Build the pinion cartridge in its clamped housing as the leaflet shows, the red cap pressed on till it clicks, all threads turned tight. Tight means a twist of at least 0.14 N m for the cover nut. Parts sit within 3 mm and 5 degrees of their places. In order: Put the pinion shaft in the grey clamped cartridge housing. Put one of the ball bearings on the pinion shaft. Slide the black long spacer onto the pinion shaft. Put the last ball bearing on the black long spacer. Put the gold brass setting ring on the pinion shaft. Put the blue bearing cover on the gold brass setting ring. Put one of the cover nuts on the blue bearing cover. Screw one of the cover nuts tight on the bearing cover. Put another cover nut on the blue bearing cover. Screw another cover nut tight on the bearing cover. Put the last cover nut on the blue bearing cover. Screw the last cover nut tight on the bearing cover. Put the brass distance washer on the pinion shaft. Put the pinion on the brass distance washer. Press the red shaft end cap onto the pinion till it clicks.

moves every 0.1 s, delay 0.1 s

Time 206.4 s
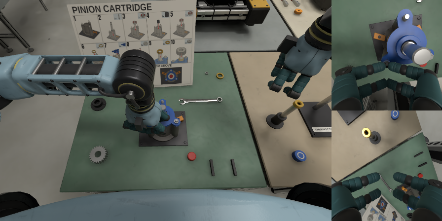C561 R571582312499600500451500413022t519481609i519519609m481519609r481481609e623546259 L486609295500600500599500483003t519510609i519490608m481494608r481505608e410559294

L492500502500539500500t500496497r500494496
L490500503500552499500
L489500505500561499500
L490500508500565499500
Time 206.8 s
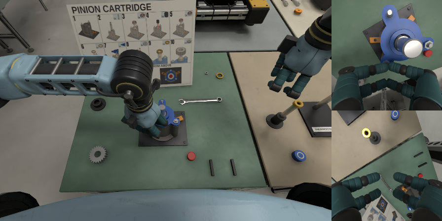C561 R570582312499600500451500413022t519481609i519519609m481519609r481481609e622546259 L485609295500600500586500449000t519509608i519495605m481494608r481505608e408559294

L491500510500567500500
L493499511501567500500
L495499512501567500500
L498500512501567500500t500495497r500495496e499492501
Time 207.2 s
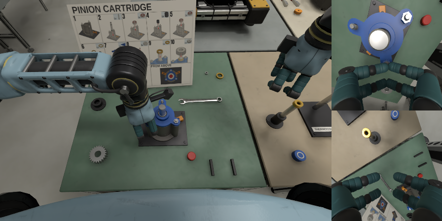C561 R571582312499600500451500413022t519481609i519519609m481519609r481481609e622546259 L482609298500600500528500404000t519509608i519495605m481494608r481505608e406557293

L500500512500564500500m500505496
L501500509500546500500i500501500
L500499506500525500500m500504497r500496496
hold
